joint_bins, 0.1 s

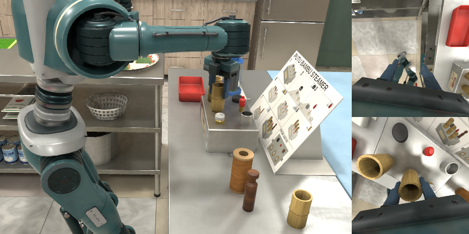R joints 90 17 -103 80 -89 77 44, 504 -48 163, 1 1 -100, 33 -94 0, 47. L joints 125 87 -120 135 -86 92 -83, 301 330 256, 1 0 -100, 76 -65 0, 61. Torso joints 447. Base. Camera -168 -1010 676, 41 78 -47, 89 -45 3

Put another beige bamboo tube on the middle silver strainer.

129 129 128 129 128 129 128 76 128 128 128 129 128 128 128 142 128 128 128 128
